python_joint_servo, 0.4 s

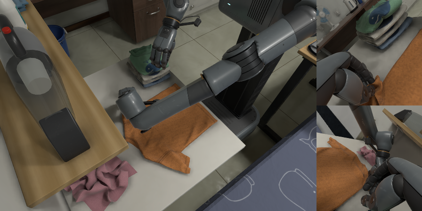R joints 106 76 -137 144 -2 -43 113, 443 -74 882, 18 9 -98, 87 45 21, 9, tips 17 34 123, 25 59 125, 6 59 124, -14 60 121. L joints 79 12 -120 25 -5 68 72, 611 -50 761, -4 -6 -100, 32 95 -7, 0, tips 17 -44 121, 25 -58 124, 6 -57 123, -13 -55 121. Torso joints 584. Base. Camera 827 425 1496, -33 -47 -82, -81 58 0
right.servo_j([1.856, 1.323, -2.383, 2.510, -0.041, -0.748, 1.965])
right.gripper.move(0.009)
right.move_thumb(0.017, 0.034, 0.123)
right.move_index(0.025, 0.059, 0.125)
right.move_middle(0.006, 0.059, 0.124)
right.move_ring(-0.014, 0.060, 0.121)
left.servo_j([1.372, 0.212, -2.095, 0.428, -0.090, 1.184, 1.254])
left.gripper.move(0.000)
left.move_thumb(0.017, -0.044, 0.121)
left.move_index(0.025, -0.058, 0.124)
left.move_middle(0.006, -0.057, 0.123)
left.move_ring(-0.013, -0.055, 0.121)
torso.move(0.584)
base.move(0.000, 0.000, 0.000)

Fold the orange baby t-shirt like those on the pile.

right.servo_j([1.856, 1.321, -2.383, 2.509, -0.040, -0.749, 1.965])
right.gripper.move(0.008)
right.move_middle(0.006, 0.060, 0.125)
left.servo_j([1.362, 0.358, -1.987, 0.598, -0.060, 1.159, 1.216])
left.move_thumb(0.018, -0.052, 0.117)
left.move_index(0.024, -0.049, 0.121)
left.move_middle(0.006, -0.055, 0.123)
left.move_ring(-0.013, -0.054, 0.121)
